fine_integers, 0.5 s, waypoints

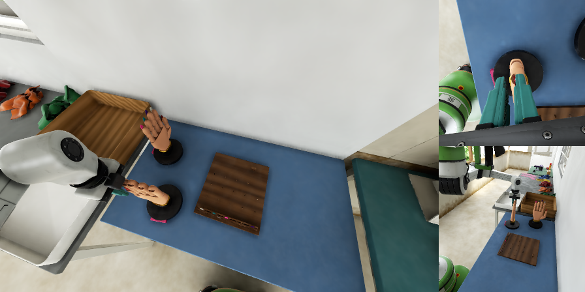R 574 512 991, 1 0 -100, 100 2 1, 13. Base. Head 10 59. Camera 509 207 1440, 51 9 -86, 17 -99 0
57403,51227,99126,21961,22376,25,1269,0,0,0,1725,10292

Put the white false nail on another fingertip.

57403,50880,105720,21996,22410,-91,1276,25,6,1,1714,10285
